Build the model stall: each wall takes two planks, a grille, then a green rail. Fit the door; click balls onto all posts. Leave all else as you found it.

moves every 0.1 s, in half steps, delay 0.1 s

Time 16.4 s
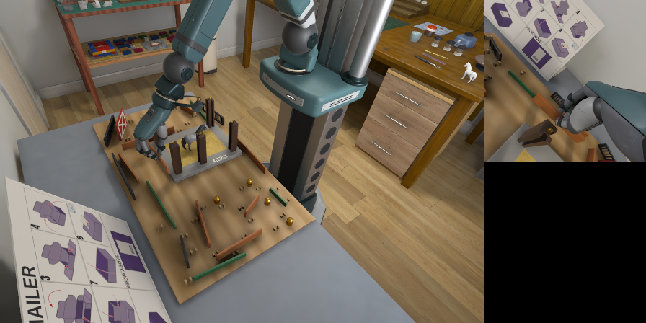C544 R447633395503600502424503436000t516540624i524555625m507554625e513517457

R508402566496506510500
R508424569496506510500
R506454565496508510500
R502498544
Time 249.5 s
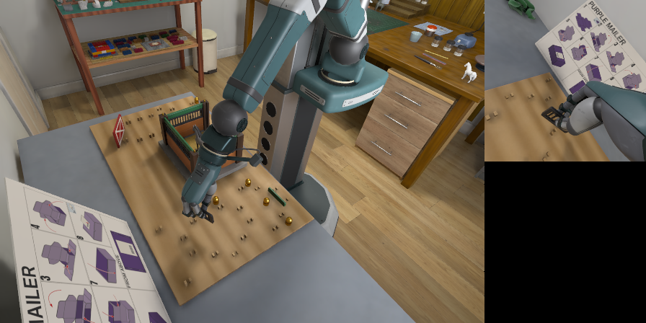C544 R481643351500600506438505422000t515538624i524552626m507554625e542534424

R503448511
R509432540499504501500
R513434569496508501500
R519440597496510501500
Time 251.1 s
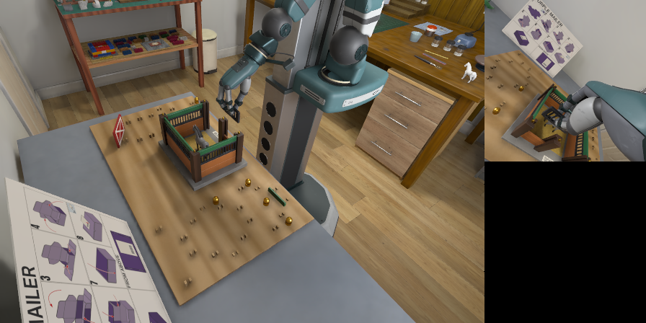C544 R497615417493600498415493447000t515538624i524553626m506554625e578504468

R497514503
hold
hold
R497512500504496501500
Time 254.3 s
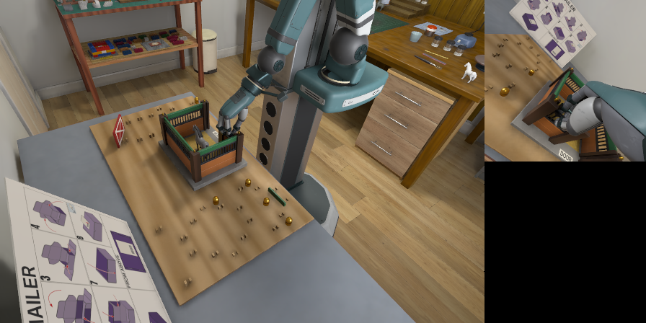C544 R496638418493600501417495445002t515537624i524553626m506554625e558509457

Rt500496500i501507501m500505500
Rt500495500i500509500m500506500
Rt500497500i499506499
Rt500499500i499502499
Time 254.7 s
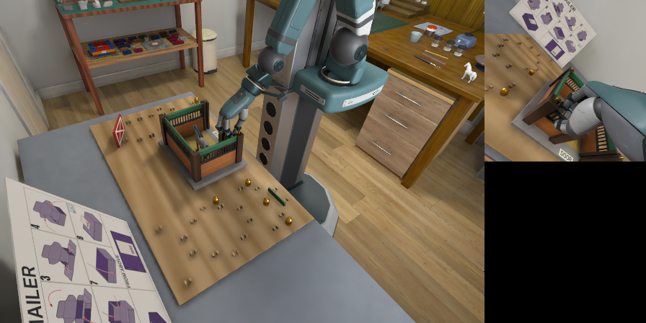C544 R497638418493600501417495445011t515533624i525559626m506559625e558509457

Rt500501500
hold
hold
R500474500
R501448499503496500500t500499500i500501500m500501500
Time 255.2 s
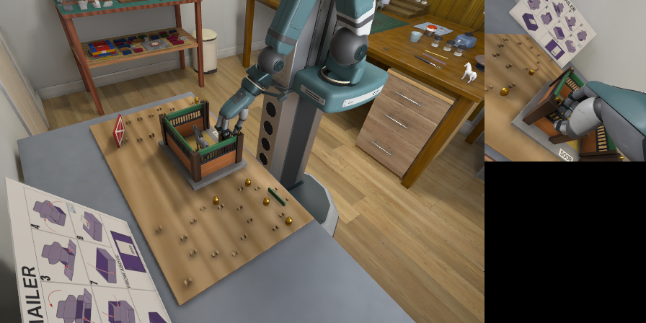C544 R497638418493600501417495445014t515533624i524561625m506561625e558509457

R507428493510486501500
R511428486518474498500
R517444477527460498500
R521466470533450498500
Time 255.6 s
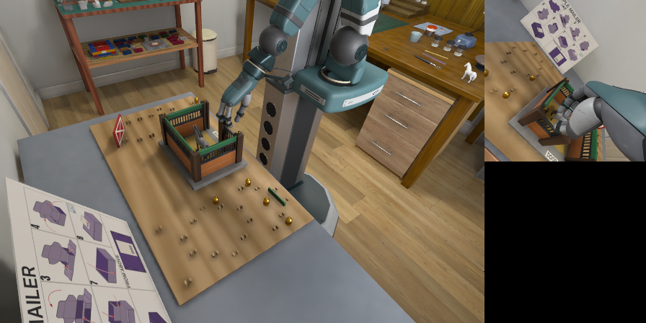C544 R498623417492599510425500434016t515532624i524562625m506562625e570505464

R525484469535442498500
R527494467535440498500
R528500466534440497500
R529502467533438498500
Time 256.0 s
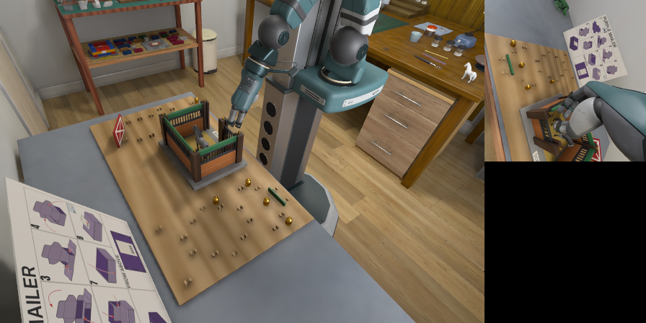C544 R503620411483593532463524410016t515532624i524562625m506562625e571505462

R528502469531438497500
R529502470528438497500
R529502470528438497500
R529502473527436495500
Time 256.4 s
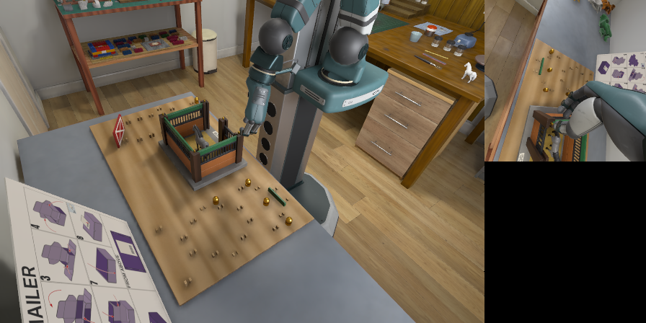C544 R508620406470587540500542409016t515532624i524562625m506562625e570506459

R529502473525436494500
R529502473525436494500
R528502474524436493500
R528500474521436493500
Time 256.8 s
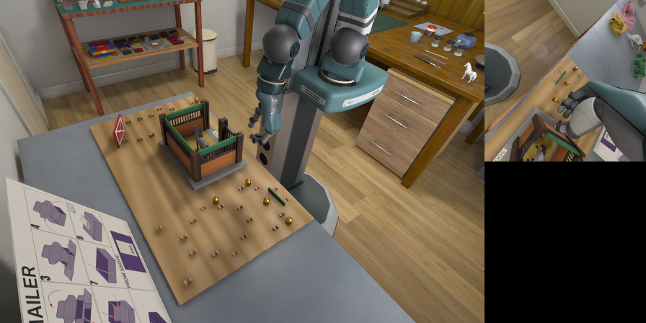C544 R513620400454581537545557432016t515532624i524562625m506562625e567508452

R527500476520434491500
R527500476521434490500
R527500476521434487500
R524500476518436487500
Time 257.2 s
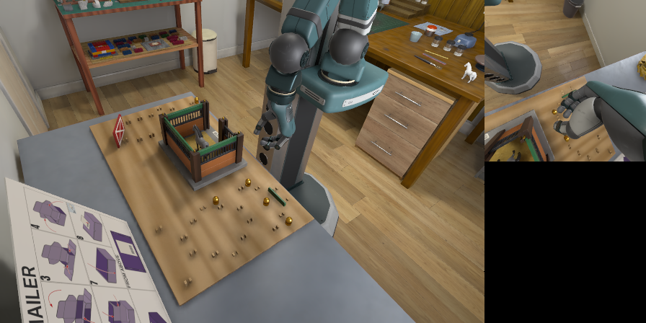C544 R519620394445580524574560470016t515532624i524562625m506562625e566510446

R524500476517436486500
R522500477517436483500
R522498477517436480500
R522500477515436479500
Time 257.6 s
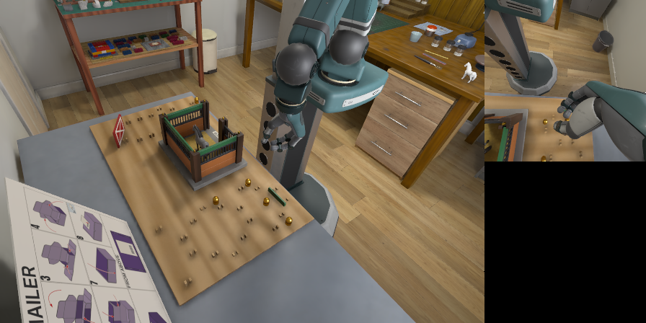C544 R523620389446584510584553509016t515532624i524562625m506562625e565512441

R522504474514436477500
R522512474512436476500
R520524474512438473500
R518538476512444473500
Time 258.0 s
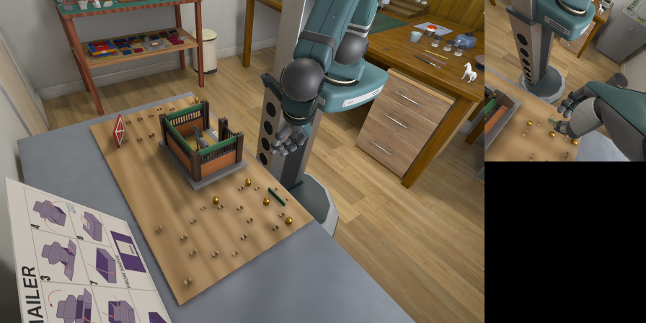C544 R528622383460592496578536552016t515532624i524562625m506562625e564516434

R515558479510452476500
R514576483507462479500
R508584489504476487500
R503586494501488493500
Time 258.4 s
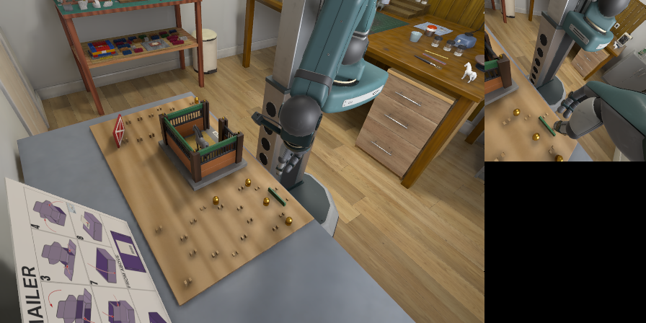C544 R532638378479598493561519577016t515532624i524562625m506562625e559526420

R501574499
R500558500
R500532500
R499512501
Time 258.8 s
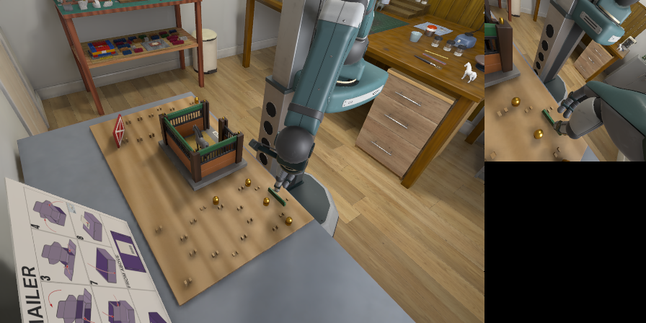C544 R533650378480598492559518579016t515532624i524562625m506562625e557532415

hold
hold
R500514500500504503500
R500528497500506503500
